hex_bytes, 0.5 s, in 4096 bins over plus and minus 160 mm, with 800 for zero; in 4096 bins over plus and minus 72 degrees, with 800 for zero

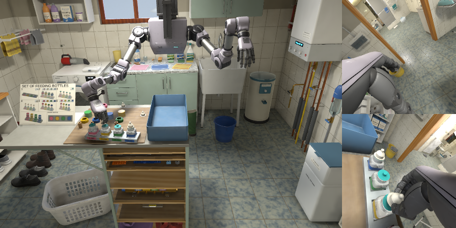R -447 719 1297, 0 100 0, 63 0 -77, 21, tips 15 29 124, 22 66 125, 5 64 125, -12 42 56, -28 40 51. L 387 379 1325, 0 100 0, 1 0 100, 96, tips 15 12 123, 26 -105 124, 5 -106 125, -16 -106 122, -40 -102 103. Base. Camera 851, -1 47 88, 100 3 0

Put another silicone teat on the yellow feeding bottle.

80980B8D580F80E800EFE800800800800800800800800800800800800800800800800800800800800800000800800800800800800800800800800800800800800800800800800
